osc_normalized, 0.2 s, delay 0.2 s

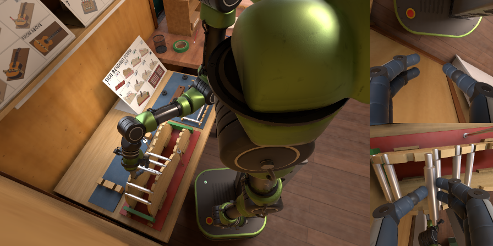R 412 46 1033, -3 -9 -100, -40 -91 9, 10, tips 0 -13 144, 12 14 146, -12 13 147. L 34 221 661, 0 0 -100, -100 0 0, 34, tips 0 26 146, 12 -25 147, -12 -25 147. Base. Camera 167 391 1846, 6 -56 -83, -99 4 -10

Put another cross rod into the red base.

[-0.003, 0.000, -0.005, 0.010, 0.002, 0.001, 1.00, 0.000, 0.000, 0.000, 0.000, 0.000, 0.000, 0.000, 0.000, 0.000, 0.000, 0.000, 0.000, 0.000, 0.000, 0.000, 0.46, 0.000, 0.000, 0.000, 0.000, 0.000, 0.000, 0.000, 0.000, 0.000, 0.000, 0.000, 0.000]
